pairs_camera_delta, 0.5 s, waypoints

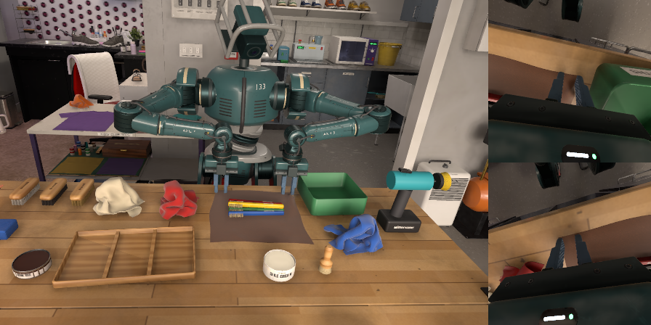R -82 93 1180, -6 91 42, 100 4 5, 22. L 156 101 1195, -6 90 42, 100 4 5, 22. Base. Camera 604, 6 -90 -43

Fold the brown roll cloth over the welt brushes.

R: position x=+4 y=+3 z=+2 rotation rx=+0.2 ry=-0.1 rz=+0.3 grip=-8 | L: position x=-5 y=+1 z=+1 rotation rx=+0.2 ry=+0.1 rz=-0.1 grip=-8 | base forward=+0 left=+0 turn_left=+0.0
